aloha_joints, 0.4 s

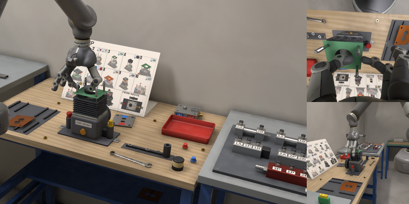R joints 20 20 16 114 -24 54 -115, 533 -62 965, 0 -2 -100, -19 98 -2, 19, tips 0 -23 158, 30 101 173, 0 19 160, -30 100 173. Torso joints 748. Base. Camera -695 -1052 1596, 81 44 -39, 51 -86 9
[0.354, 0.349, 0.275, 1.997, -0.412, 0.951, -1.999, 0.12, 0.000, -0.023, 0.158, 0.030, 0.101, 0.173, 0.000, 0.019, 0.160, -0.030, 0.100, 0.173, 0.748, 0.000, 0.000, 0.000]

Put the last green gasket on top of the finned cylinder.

[0.349, 0.376, 0.270, 2.009, -0.412, 0.904, -1.975, 0.03, 0.000, -0.021, 0.156, 0.030, 0.101, 0.173, 0.000, 0.014, 0.158, -0.030, 0.100, 0.174, 0.748, 0.000, 0.000, 0.000]
